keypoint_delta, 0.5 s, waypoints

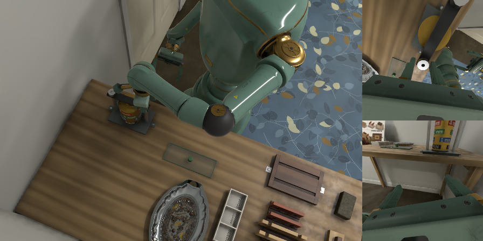R 6 1315 780, -20 13 -97, -95 -26 16, 110. L -70 1104 528, 0 100 0, 15 0 99, 37. Base. Camera 2083, 5 92 39, 100 -6 0

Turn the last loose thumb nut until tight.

R500500500500500500500500500 L500500500447501479554500521 B500500500
